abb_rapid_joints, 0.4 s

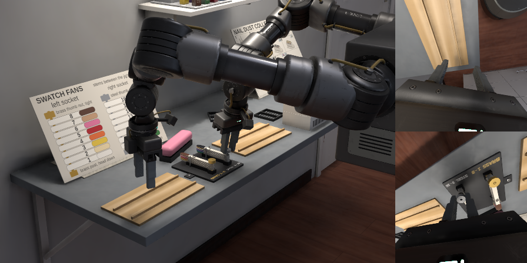R joints 103 -4 -123 90 -61 2 -158, 542 -25 63, 20 -6 -98, 31 95 0, 20. L joints 111 38 -128 96 -64 13 -149, 547 340 110, 0 0 -100, -90 43 0, 60. Torso joints 685. Base. Camera -303 1290 743, 55 -75 -37, -81 -59 0
T_ROB_R: MoveAbsJ [103.3,-4.4,-122.6,90.4,-60.9,1.7,-157.9], vmax, fine, tool0;
T_ROB_R: g_MoveTo 20.5;
T_ROB_L: MoveAbsJ [111.1,37.7,-127.8,96.3,-63.9,13.5,-149.1], vmax, fine, tool0;
T_ROB_L: g_MoveTo 59.6;
Set_torso [685.3];
Set_base [0.0,0.0,0.0];

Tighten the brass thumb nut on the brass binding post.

T_ROB_R: MoveAbsJ [103.2,-4.7,-122.8,89.8,-60.9,2.3,-158.8], vmax, fine, tool0;
T_ROB_R: g_MoveTo 35.5;
Set_base [-0.1,0.0,0.0];
